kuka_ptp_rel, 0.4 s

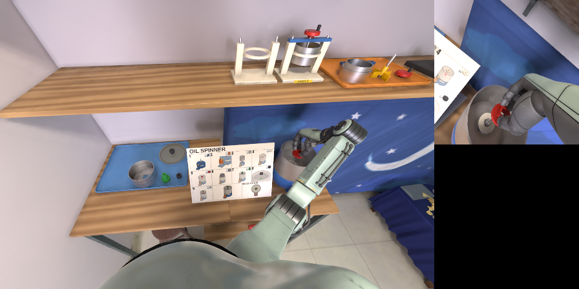R joints 77 46 77 30 -98 -44, 339 -643 1035, 0 -1 -100, 92 -38 0, 21, tips 20 35 149, 31 76 150, 8 75 150, -14 52 68. Torso joints 648. Base. Head -30 47. Camera 99 -40 1628, 59 -34 -73, -50 -86 0

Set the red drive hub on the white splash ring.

PTP_REL {A1 0.06, A2 -2.74, A3 -2.88, A4 0.09, A5 4.62, A6 -2.55}
GRIP(7.0)
